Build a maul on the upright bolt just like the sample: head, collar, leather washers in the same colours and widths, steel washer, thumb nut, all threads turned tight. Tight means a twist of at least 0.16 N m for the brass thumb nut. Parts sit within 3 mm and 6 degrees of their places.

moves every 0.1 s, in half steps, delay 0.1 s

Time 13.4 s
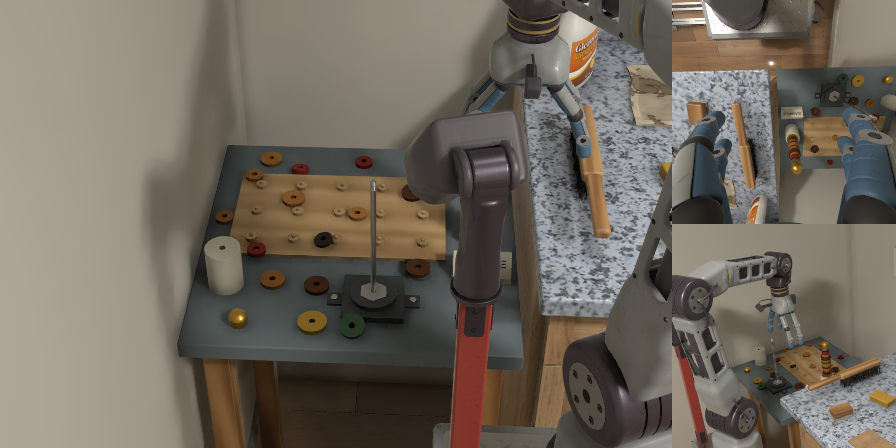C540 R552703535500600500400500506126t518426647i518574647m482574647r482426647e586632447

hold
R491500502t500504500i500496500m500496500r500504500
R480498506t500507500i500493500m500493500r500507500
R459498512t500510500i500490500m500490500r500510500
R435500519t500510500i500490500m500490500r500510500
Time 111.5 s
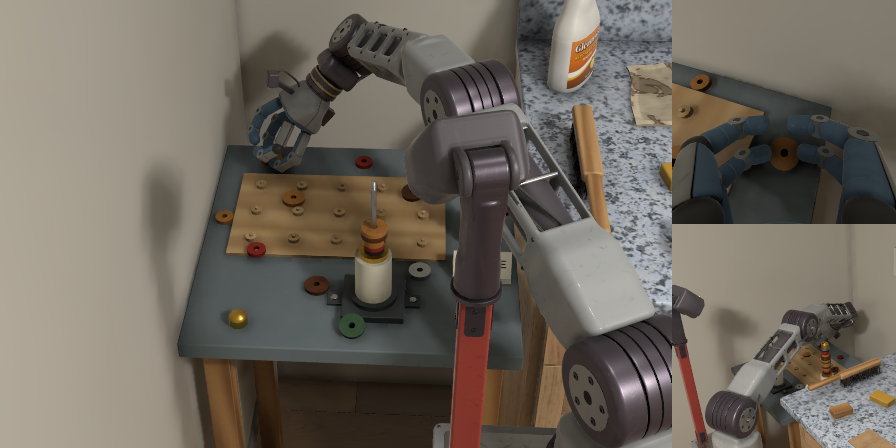C540 R460776630432571480472500596015t519480629i518511628m482521631r482478631e539706559

R512456470
R521448447
R529444428
R534442415
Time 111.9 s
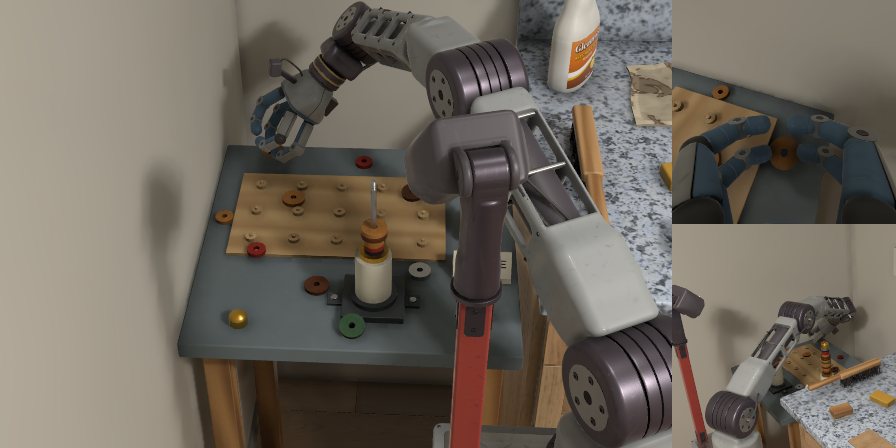C540 R463767623432571481472500596015t519480629i518511628m482521631r482478631e542688552

R535442411
R535444411
R537444410
R537444410
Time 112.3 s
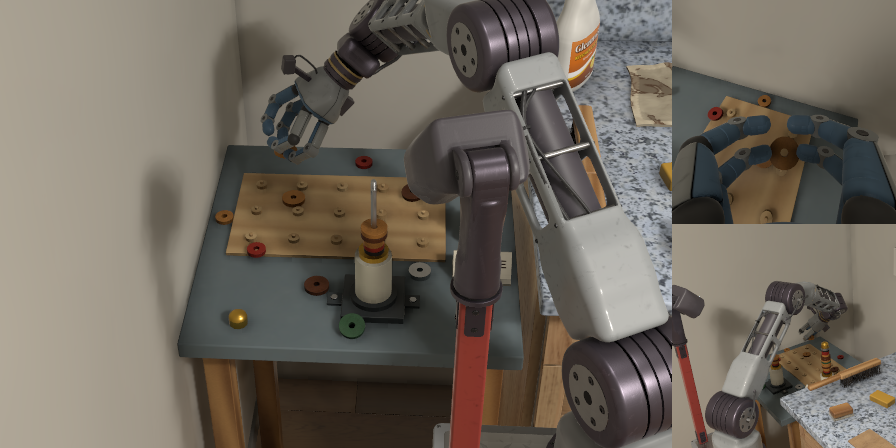C540 R469757607432571481472499596015t519480629i518511628m482521631r482478631e546671542

R535446409
R535448409
R537446410
R537446412
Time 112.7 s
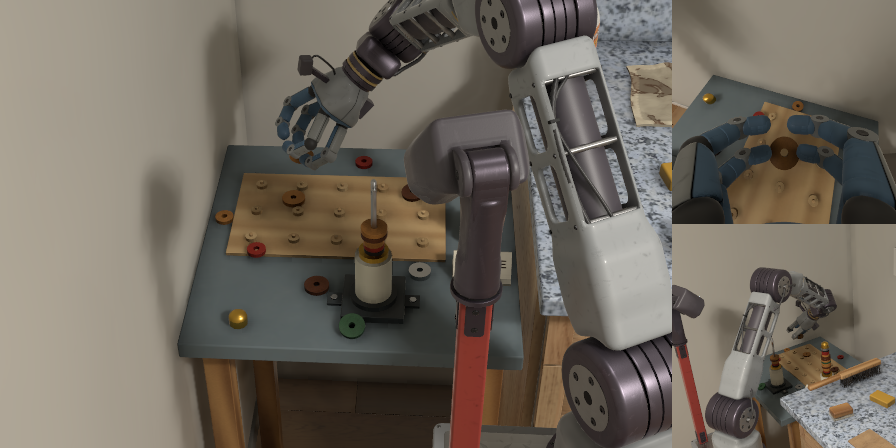C540 R476746589432571481472499596015t519480629i518511628m482521631r482478631e553654526

R535446409
R535448409
R537448410
R537450410
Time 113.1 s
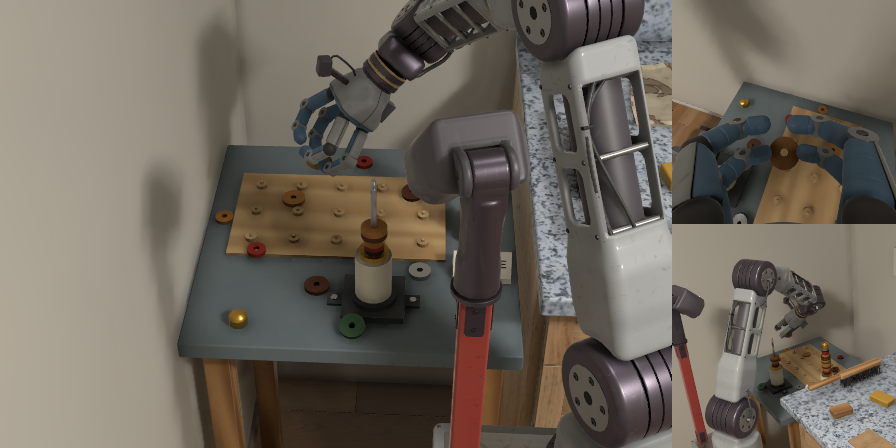C540 R484735571432571481472499596015t519480629i518511628m482521631r482478631e560642509

R538448408
R535452411
R531458421
R526468436
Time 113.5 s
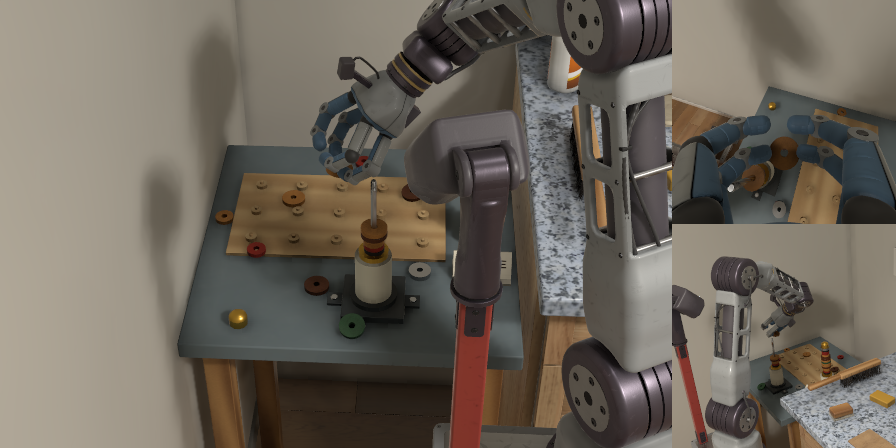C540 R492724550432571481472499596015t519480629i518511628m482521631r482478631e571633485

R517480457
R509490475
R504498489
hold
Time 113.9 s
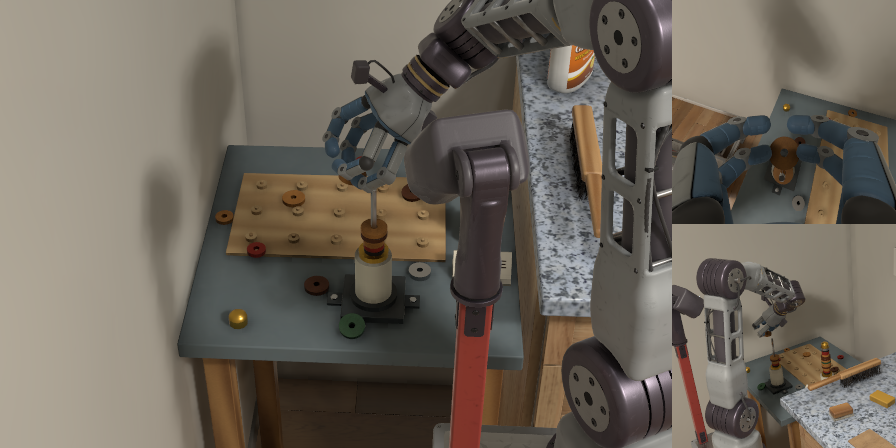C540 R496720542432571481472499596015t519480629i518511628m482521631r482478631e573632479

hold
hold
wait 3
R515498505
R531498510
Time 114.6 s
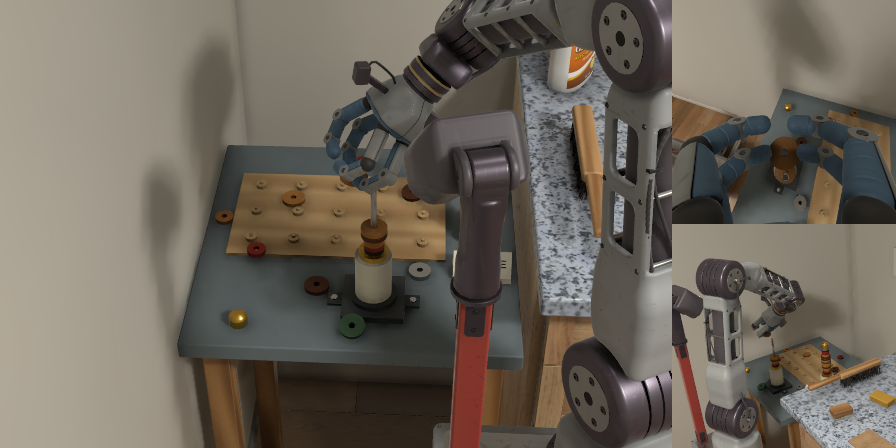C540 R496720542432571480472500596015t519480629i518511628m482521631r482478631e574632478

R534500513
R527502510
R515504505
R506504501
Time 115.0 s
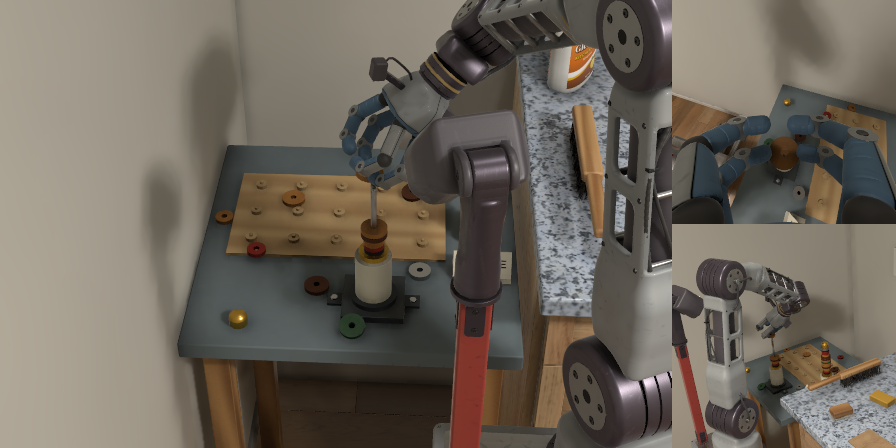C540 R502720544432571480472500596015t519480629i518511628m482521631r482478631e575631478

R502508500
R500512500
R500516502
R500516500
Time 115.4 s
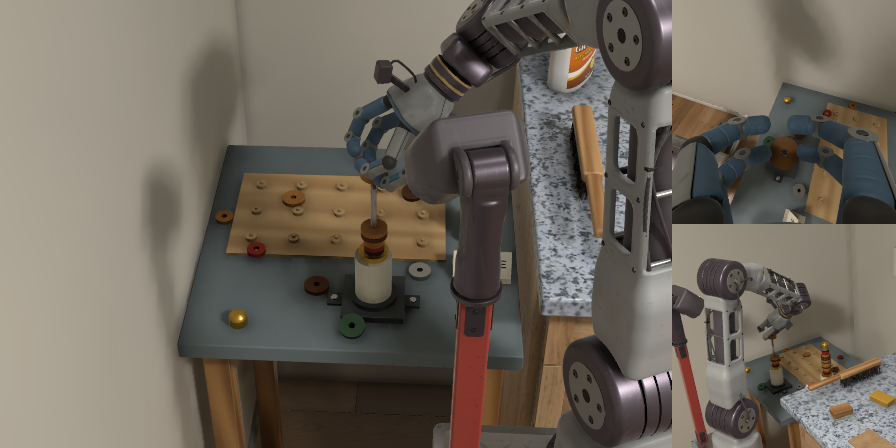C540 R502722544432571480472500596015t519480629i518511628m482521631r482478631e574632479

R500520500
R500524500
R500536500
R500548500
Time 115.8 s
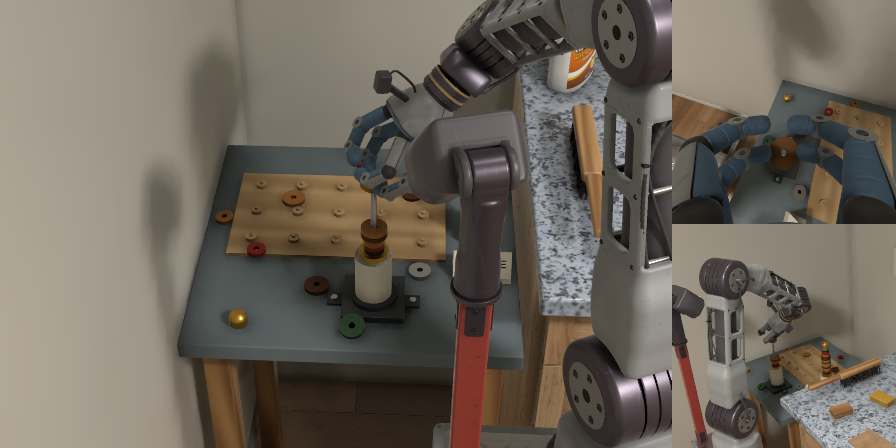C540 R502726544432571480472500596015t519480629i518511628m482521631r482478631e574632481

R500558500
R500560500
R500550500
R500538500t500499500
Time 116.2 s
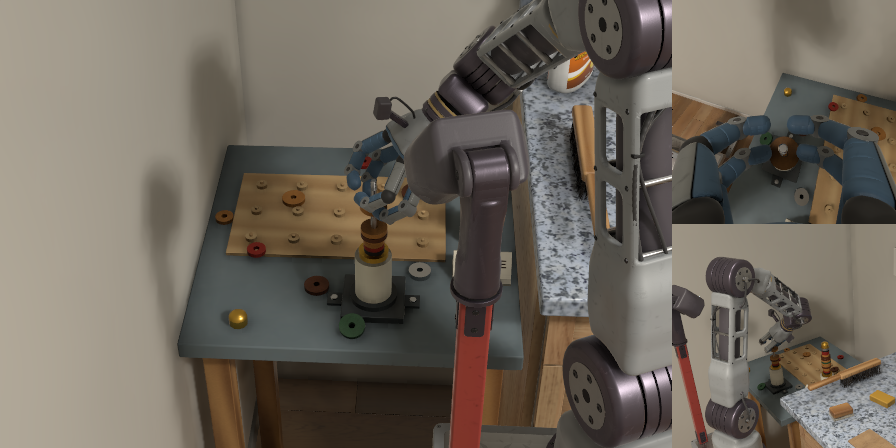C540 R502738544432571480472500596015t519480629i518511628m482521631r482478631e571634489

R500522500t500497500i500505501m500496497r500505497
R500512500t500492503i500514503m500504499r500497499
R500504500t500490504i500519503m500510500r500491500
Rt500491503i500516502m500511500r500490500
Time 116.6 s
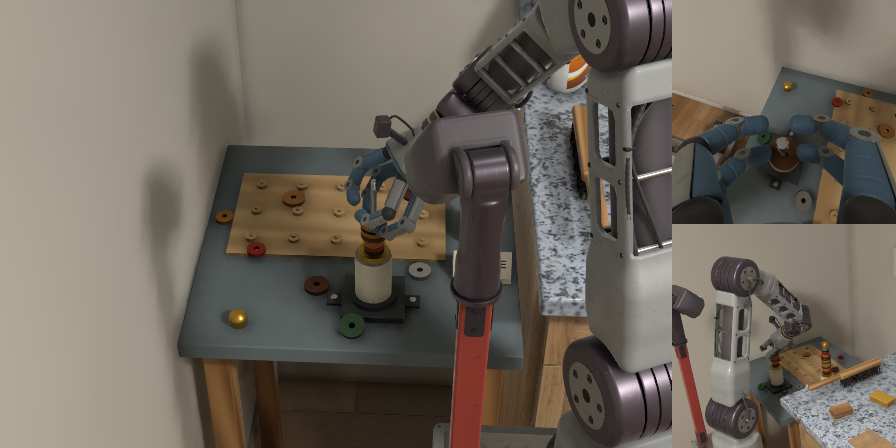C540 R502742544432571480472500596027t519475630i518518629m482522630r482478630e570634491

hold
Rm500503500
Rt500500499r500499500
R500496500t500501498
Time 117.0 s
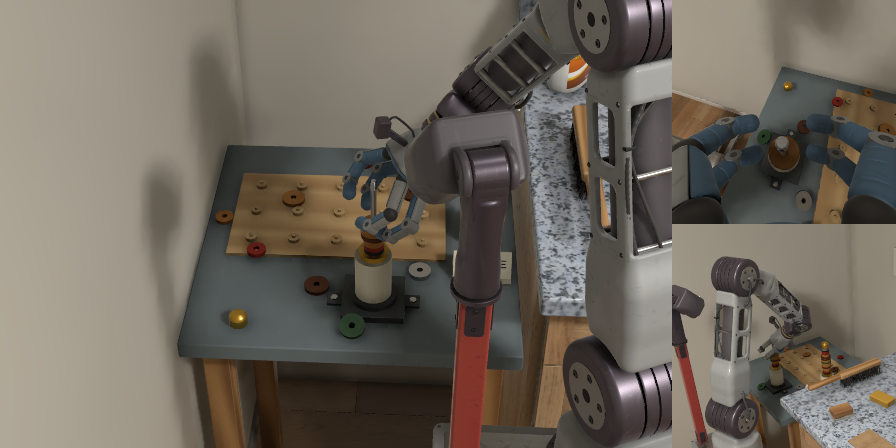C540 R502742544432571480472500596047t519468632i518531631m482532631r482468631e570634491

R500492500
R502482498
R502472498
R500460498502498498500
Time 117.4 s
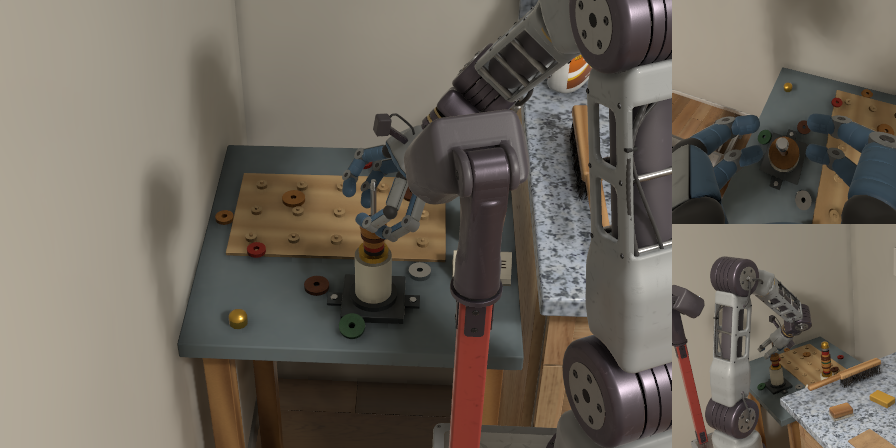C540 R503740544432571480472500596046t519469630i518531631m482531631r482468631e571633488

R498452498507494495500
R494444491514490491500
R491440484520486484500
R486454470524482481500
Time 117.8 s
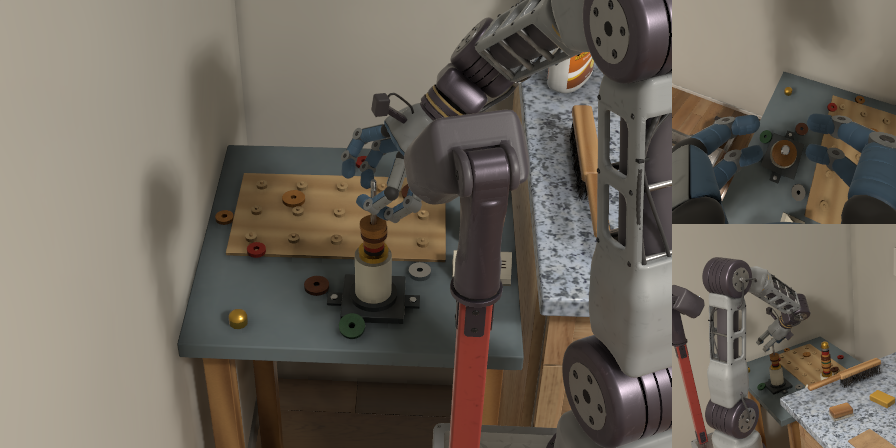C540 R502731543435574482468496595046t519469630i518531631m482531631r482468631e573632482

R480484457526482481500
R475518452528482481500
R478542457529482479500
R483558466527484479500
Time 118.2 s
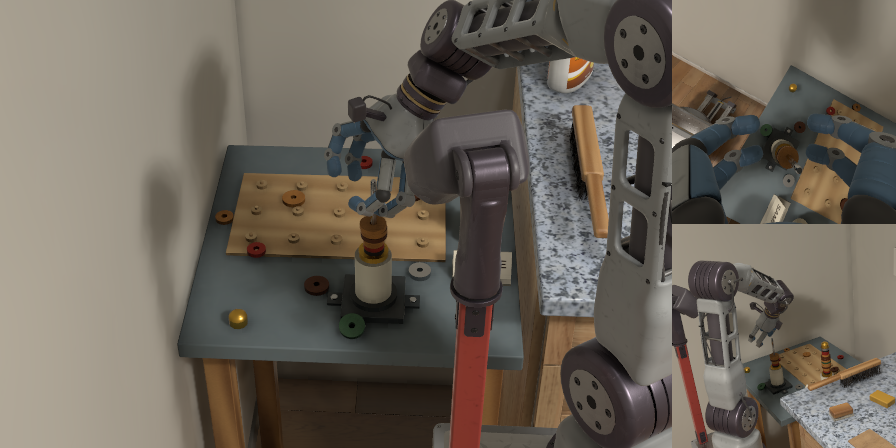C540 R498729535450586490454483587046t519469630i518531631m482531631r482468631e576631470

R486564470527484479500
R489568475526486481500
R490568480522490484500
R493568484514494491500
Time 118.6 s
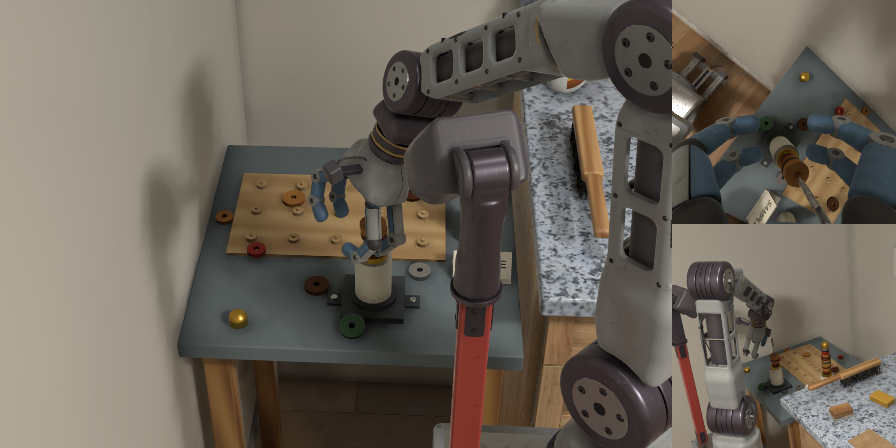C540 R496740530461592501443475579046t519469630i518531631m482531631r482468631e574631471

R494566489
R496566491
R495566493
R497564495
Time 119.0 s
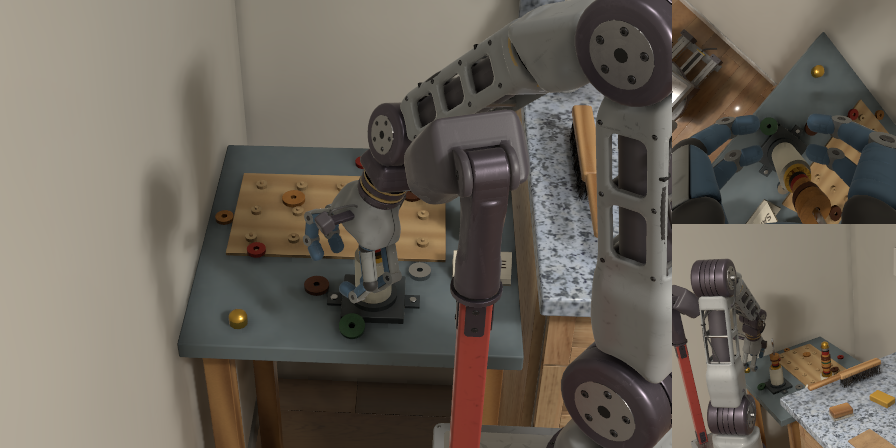C540 R495755527465594506440473575046t519469630i518531631m482531631r482468631e566632478

R498556498
R500546498
R500530498
R500516500
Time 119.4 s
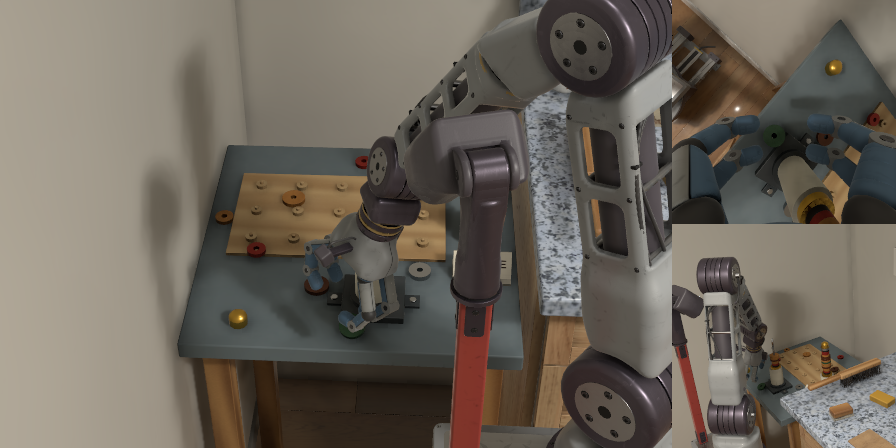C540 R495766527465594506440473575046t519469630i518531631m482531631r482468631e560634483

hold
hold
hold
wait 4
R502516500
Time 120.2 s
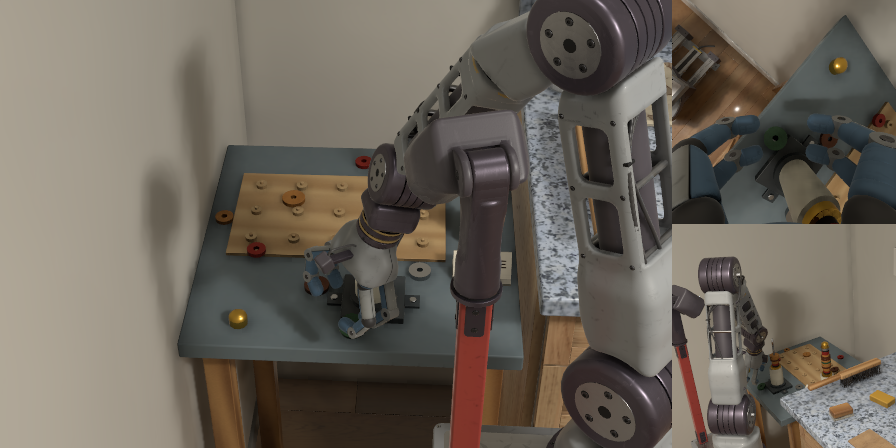C540 R495767527465594506440473575046t519469630i518531631m482531631r482468631e560634484

R502532500
R502544500
R502544500
R502540500
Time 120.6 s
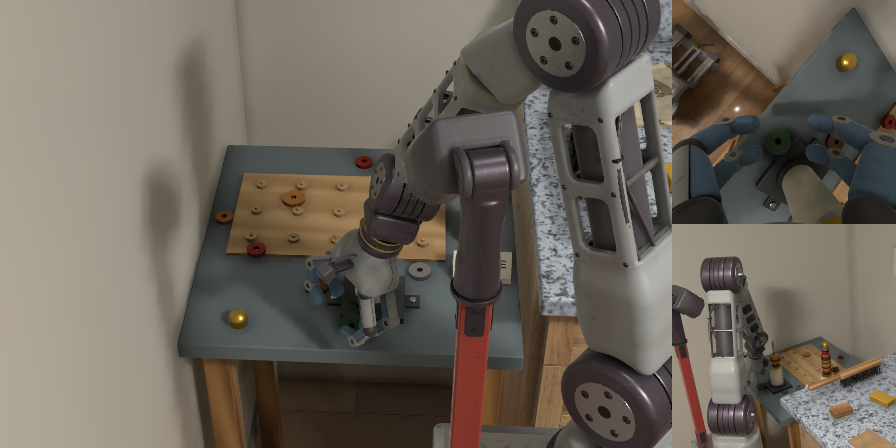C540 R495774527465594506440473575046t519469630i518531631m482531631r482468631e554636489

R500532500t500504500i500498500m500498500r500502500
R500522500t500507500i500495500m500495500r500505500
R500514500t500510500i500491500m500492500r500508500
Rt500511500i500489500m500489500r500511500
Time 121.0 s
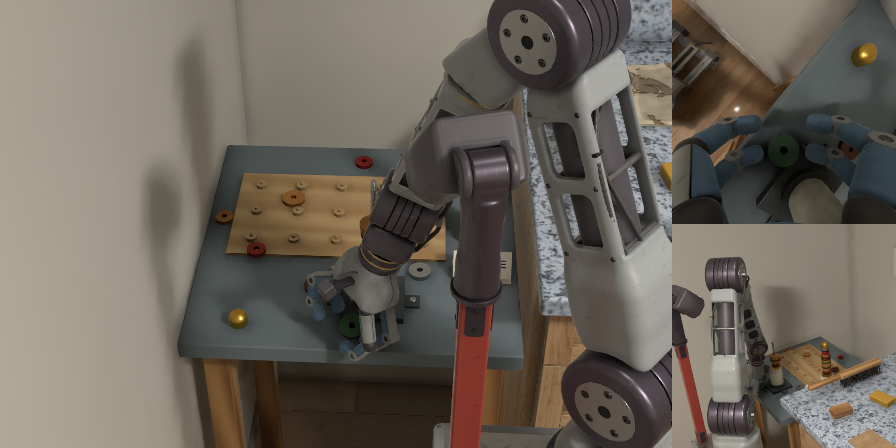C540 R495779527465594506440473575041t519472630i518530631m482530631r482470631e551638492

Rt500509500i500488500m500488500r500512500
Rt500506500i500495500m500493500r500510500
Rt500504500i500495500m500501500r500499500
Rt500493500i500499499m500496498r500503498
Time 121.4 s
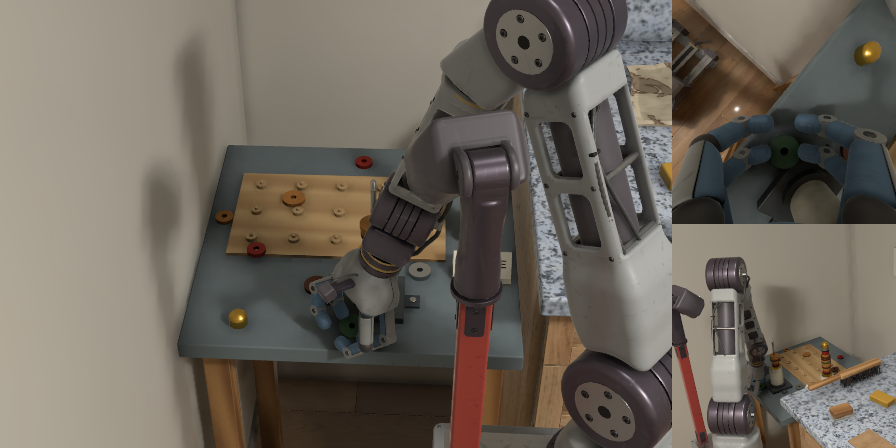C540 R495780527465594506440473575018t519484630i518518631m482523632r482478631e551638492

Rt500494499i500496498m500493497r500506497
Rt500496498i500494497m500490496r500509496
R500498502
R500492500i500497498
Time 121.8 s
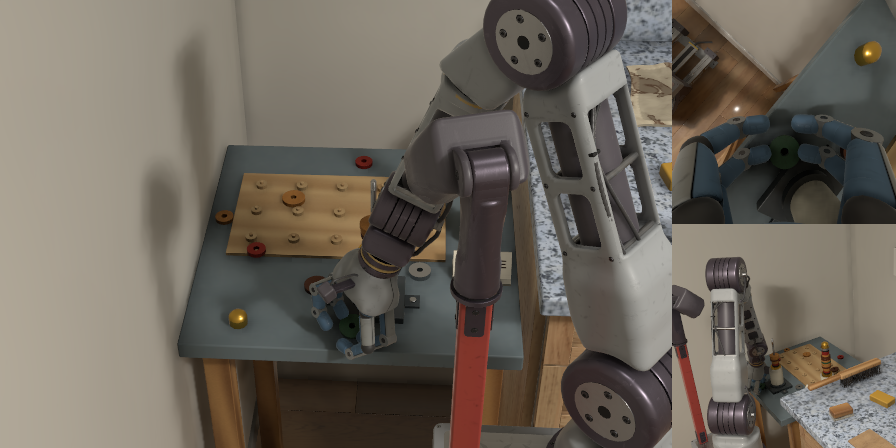C540 R495780527465594506440473575018t519479629i518513628m482522631r482478630e551638492

R500484500
R500474500t500499501i500502501m500494498r500506498
R500464500i500501501m500493497r500507497
R500452500t500501500m500492497r500508497
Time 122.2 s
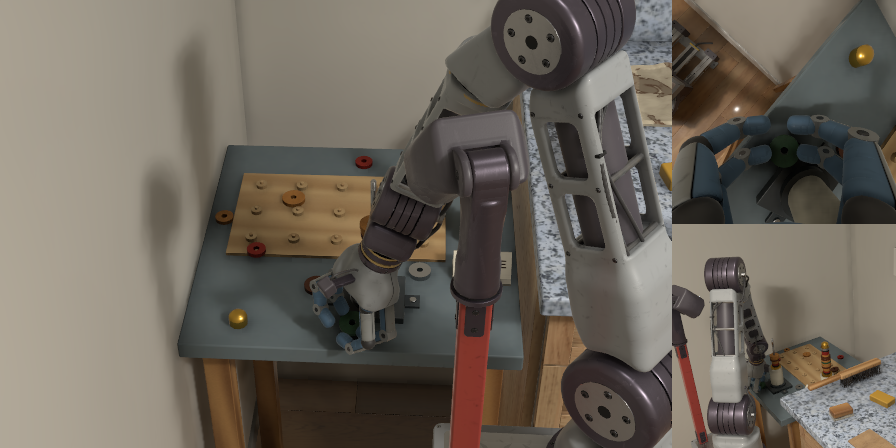C540 R495777527465594506440473575016t519480629i518511627m482521631r482478630e553637490

R500442500i500499500
R499430504
R501422504496498499500
R503420505492494500500
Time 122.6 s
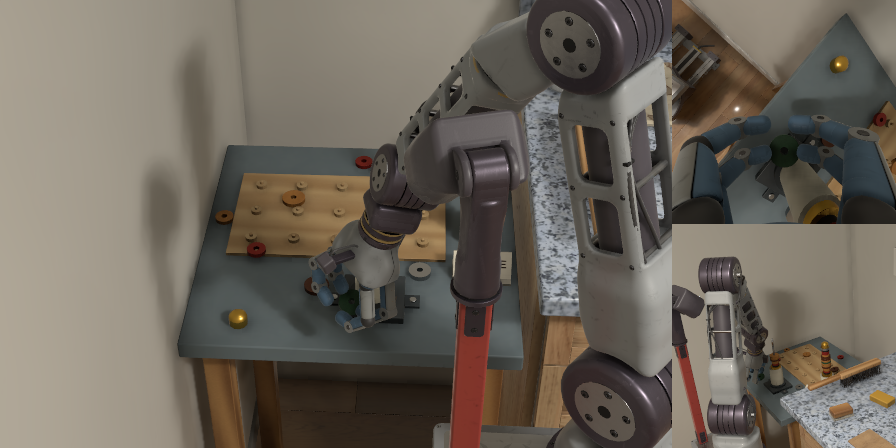C540 R495764527465593506440473575015t519480629i518512628m482521631r482478630e564633480

R505420507483488503500
R506418509476484505500
R507416514470480508500
R507416514467478510500
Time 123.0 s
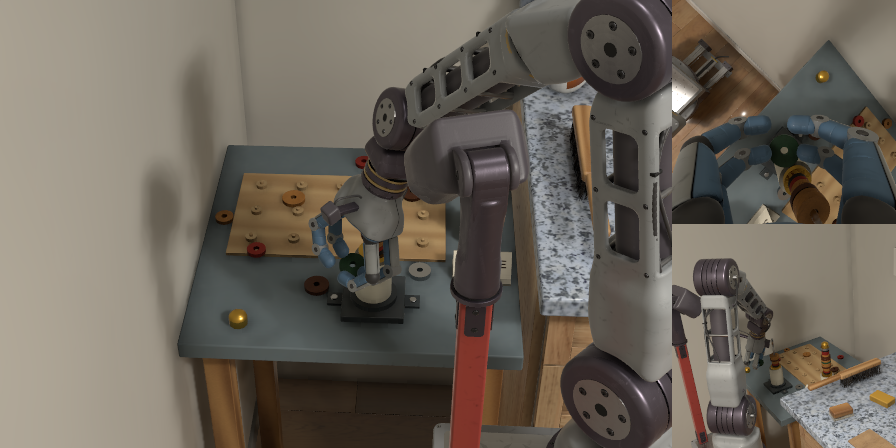C540 R496747528463592491434481573015t519480629i518511628m482521631r482478630e569632477

R508418518467478510500
R510420520467478510500
R511426525465478509500
R511434527465478509500
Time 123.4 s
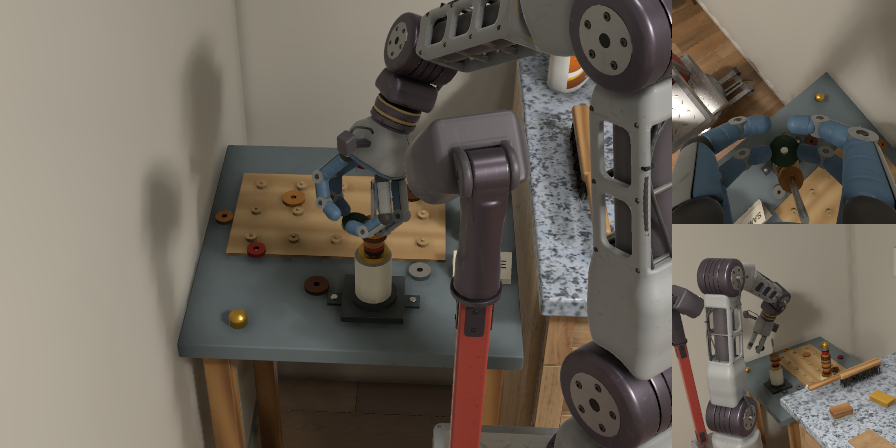C540 R498730531460585465425492565015t519480629i518511628m482521631r482478630e568633484

R511450525467480510500
R508470520474486509500
R505488515482490507500
hold
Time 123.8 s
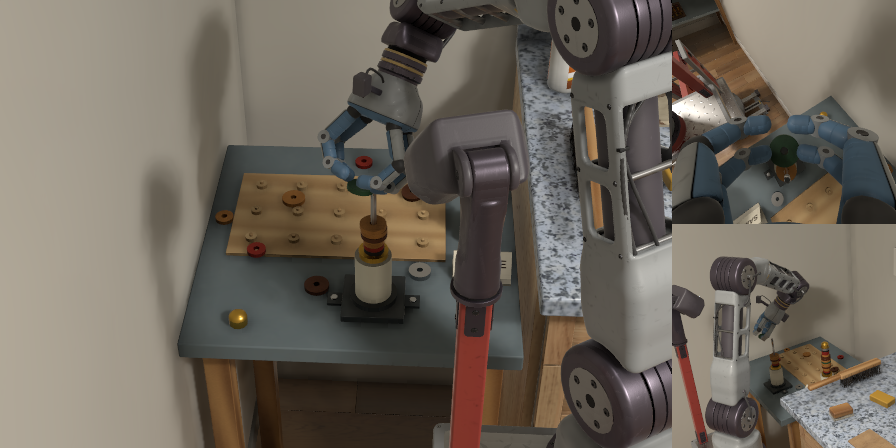C540 R500720535461573444418499557015t519480629i518511628m482521631r482478630e565636494

R500500502
hold
hold
hold
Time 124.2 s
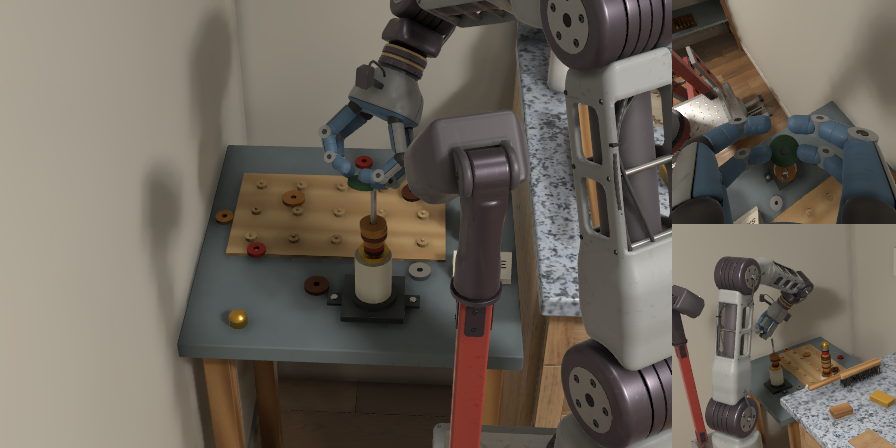C540 R500720536461572442417500555015t519480629i518511628m482521631r482478630e564636495

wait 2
R510500512508500493500
R517502524517500487500
R519502528519500486500
R514502523517500489500
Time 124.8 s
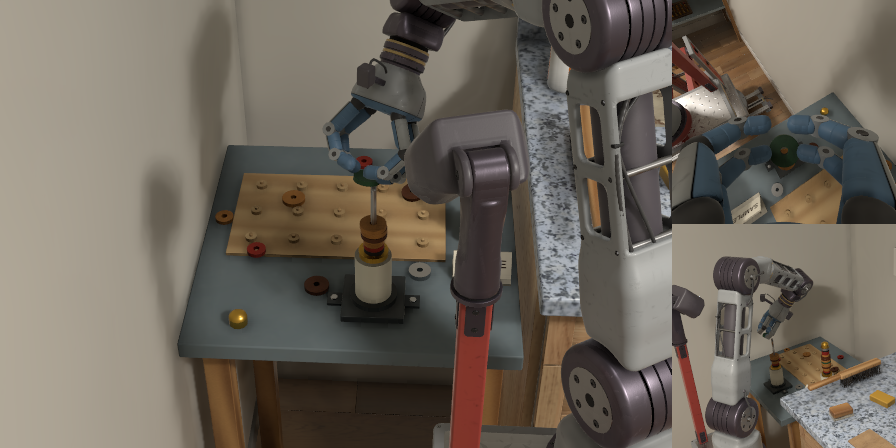C540 R503720539465578448417500555015t519480629i518511628m482521631r482478630e565636494

R509502514509500494500
R503504505
R500508500
R500512500
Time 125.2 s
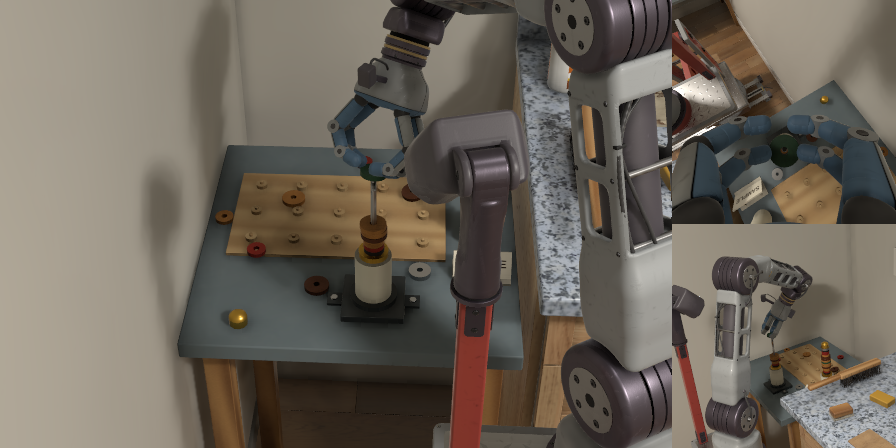C540 R504721541468582452417500555015t519480629i518511628m482521631r482478630e565635493

R500514500
R500516500
R500520500
R500526500
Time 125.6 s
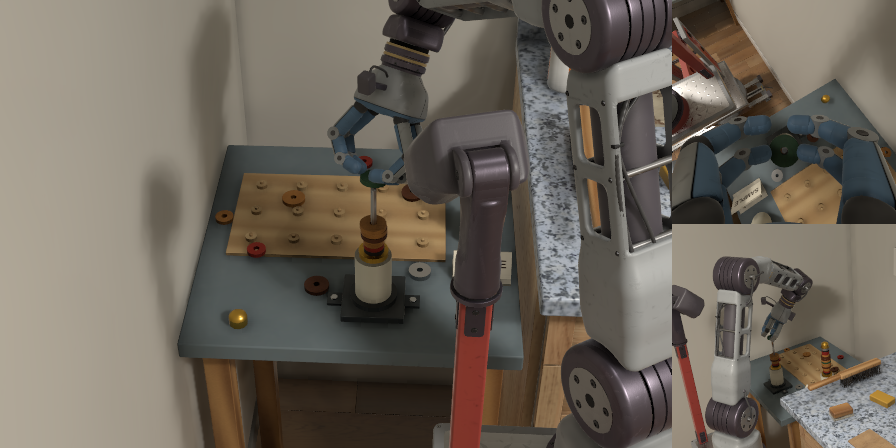C540 R504724541469582452417500555015t519480629i518511628m482521631r482478630e565636494

R500536500
R500546500
R500550500
R500548500
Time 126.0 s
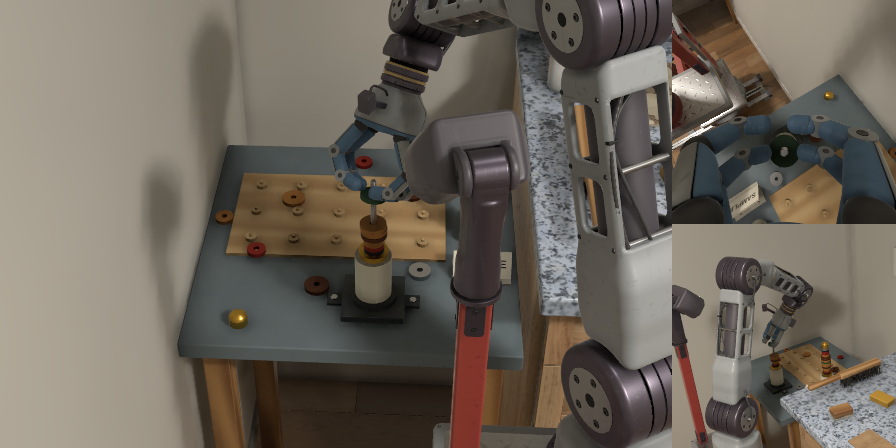C540 R504732541469582452417500555015t519480629i518511628m482521631r482478630e563637497

R500540500
R500534500
R500522500t500497501i500505501m500496498r500504498
R500512500t500492501i500514502m500504499r500496499
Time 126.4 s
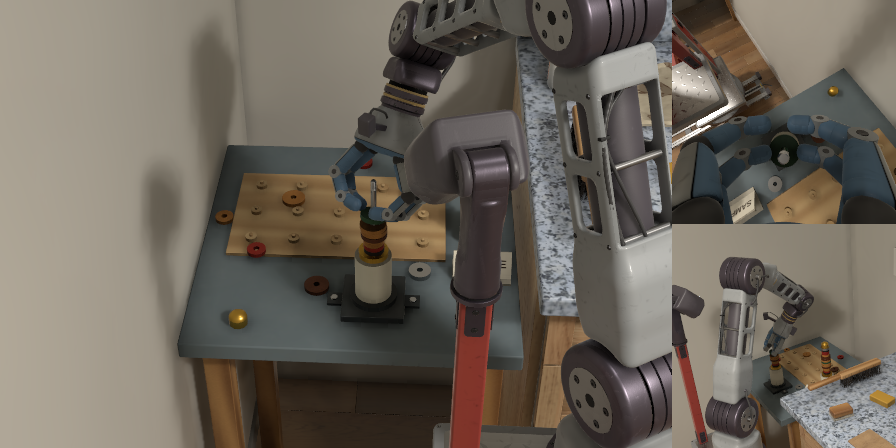C540 R504740541468582452417500555016t519480629i518512628m482521631r482478630e561638501

Rt500489502i500519503m500509500r500491500
Rt500491502i500516502m500511501r500490501
Rt500495501m500508501
hold
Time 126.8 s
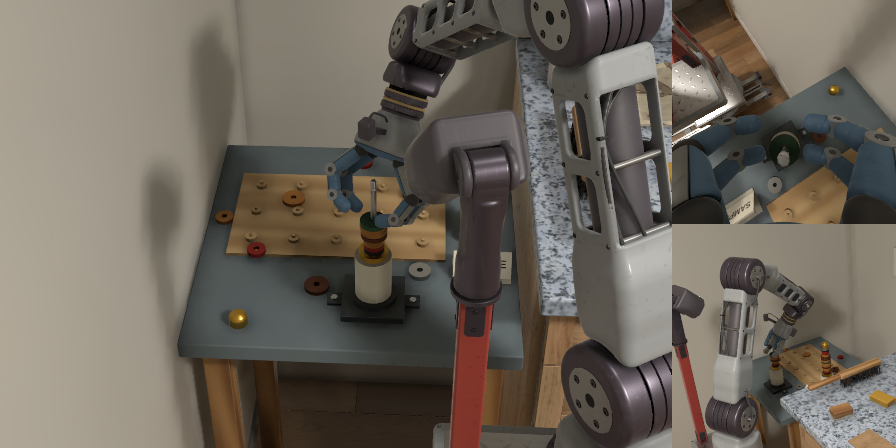C540 R504741541468582452417500555045t519469631i518530631m482531631r482470631e561638501

Rr500499500
R500498500
R500492498
R500482498
R500470500
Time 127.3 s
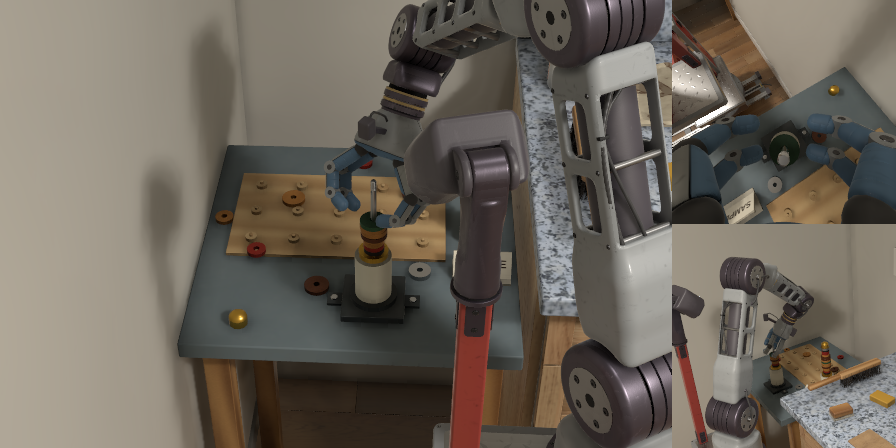C540 R504740541468582452417500555047t519469631i518531631m482532631r482469631e561638500

R508470520
R523480554498500502500
R527498585495498503500
R513512603493496505500
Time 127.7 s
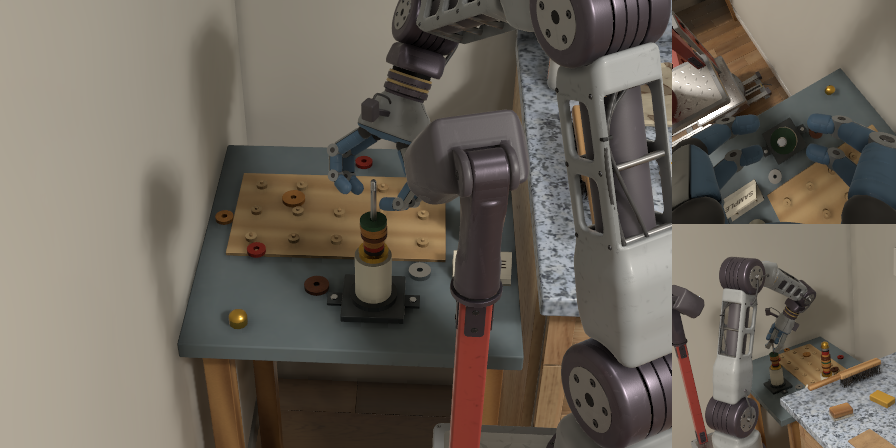C540 R506735546468582452417500555047t519469631i518531631m482532631r482469631e562638501

R492526609493496505500
R472538604493496503500
R455544597495496503500
R443548588495496505500
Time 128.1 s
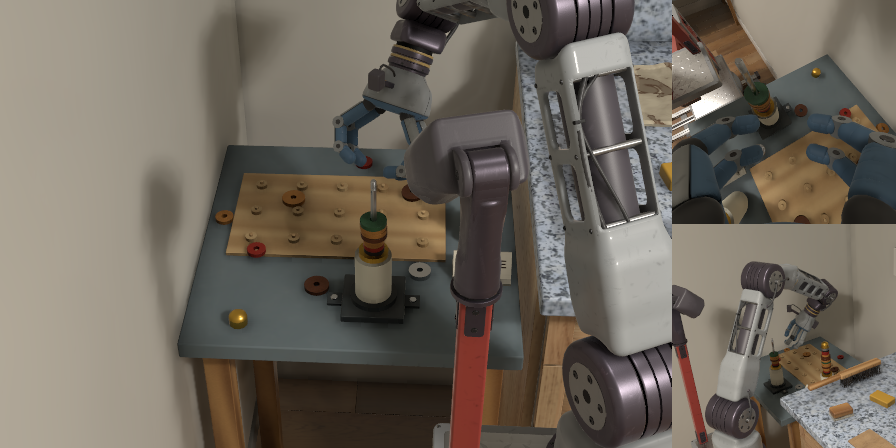C540 R504740569468578447415501553047t519469631i518531631m482532631r482469631e556653526

R434552580493496505500
R429554575493496505500
R424556570493496505500
R423556564494498507500
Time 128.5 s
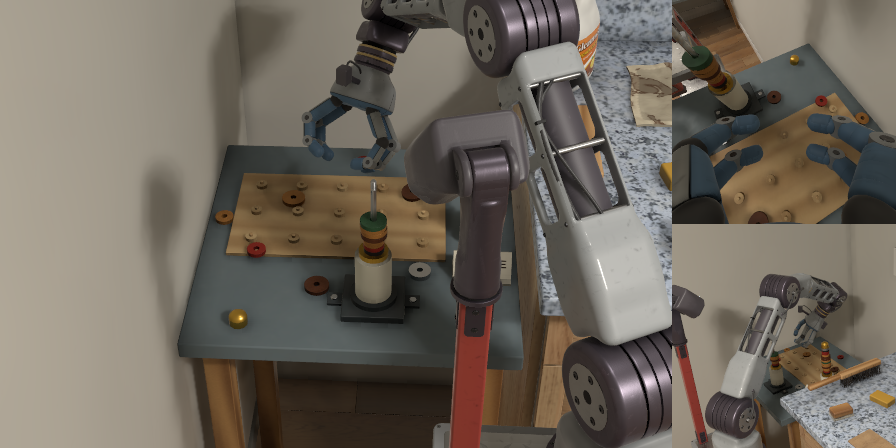C540 R491751585467574442413501550047t519469631i518531631m482532631r482469631e546672543

R425558556495498505500
R433552549495498503500
R445542538
R463530523
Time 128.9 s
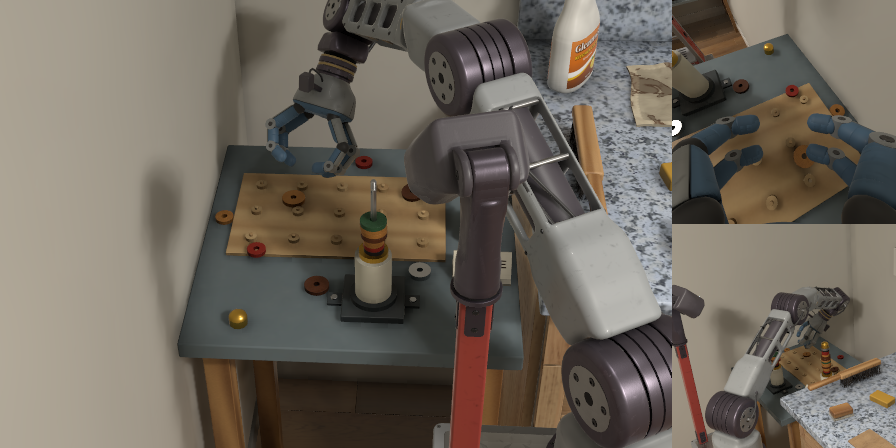C540 R476762596467571438412501548047t519469631i518531631m482532631r482469631e537695554

R481516510
hold
hold
R500500500500500502500
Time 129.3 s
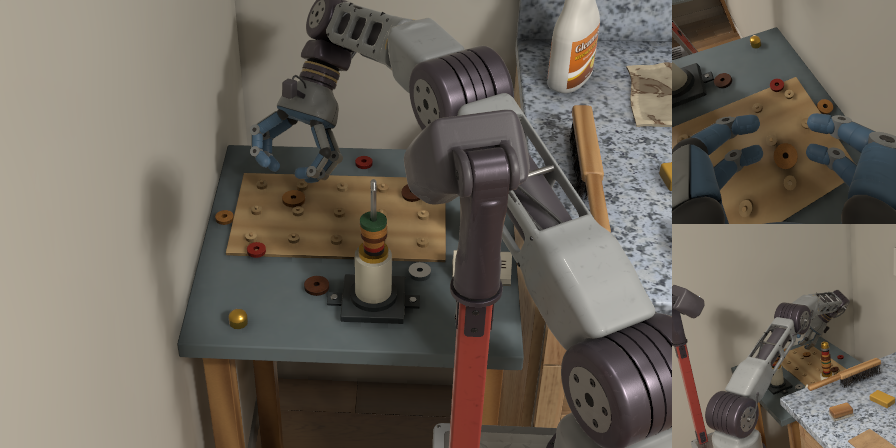C540 R473765598467571438412501548047t519469631i518531631m482532631r482469631e536699555

hold
hold
R500500500
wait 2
R500514502
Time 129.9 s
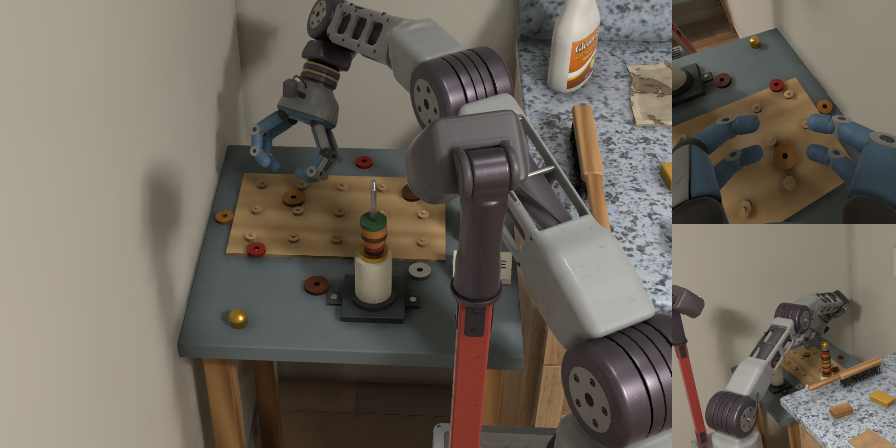C540 R473765598466571438412500548047t519469631i518531631m482532631r482469631e536699555

R500530502
R500544502
R502544500
R502542500
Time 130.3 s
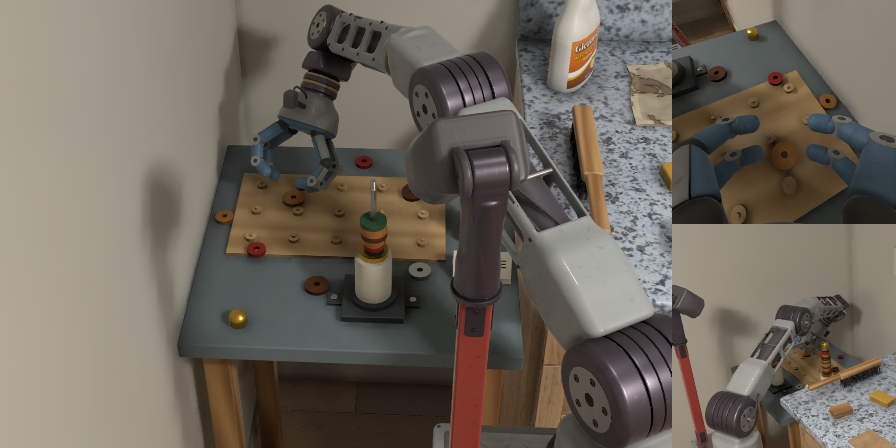C540 R473772598466571438412500548047t519469631i518531631m482532631r482469631e535703556

R500532500i500498500m500499500r500502500
R500520502t500504500i500495500m500495500r500506500
R500512502t500508500i500491500m500492500r500509500
Rt500510500i500489500m500489500r500511500
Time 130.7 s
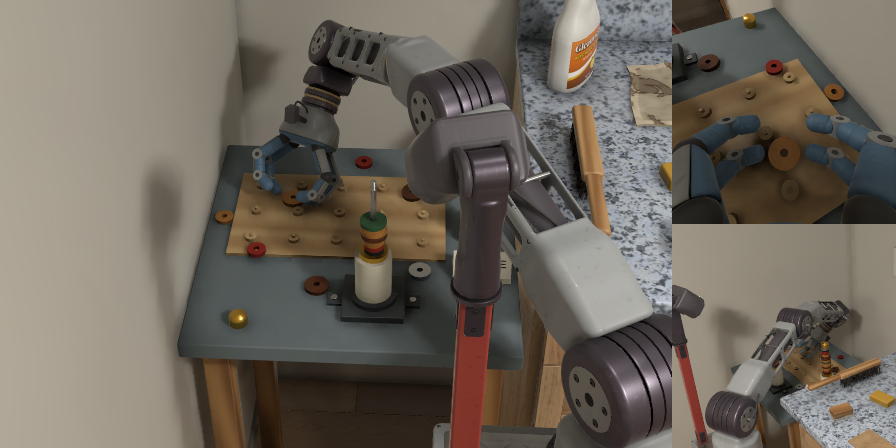C540 R473777599466571438412500548039t519472631i518527631m482528631r482473631e535705557

Rt500511500i500488500m500488500r500512500
Rt500509500i500495500m500492500r500502500
Rt500506500i500495500m500501499r500499499
Rt500494499i500499499m500496497r500504497
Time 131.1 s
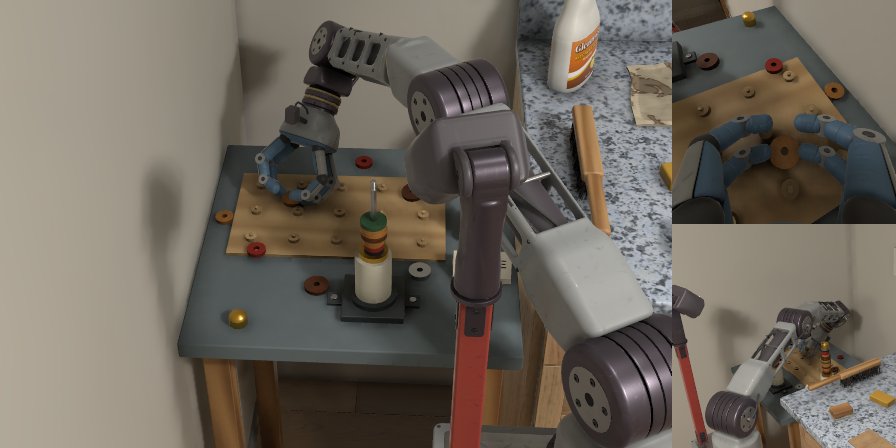C540 R473777599466571438412500548018t519484631i518518631m482523632r482476632e535705557

Rt500494498i500495497m500493496r500509496
Rt500496498i500494497m500490496r500511496
R500498500i500495497
R500492500
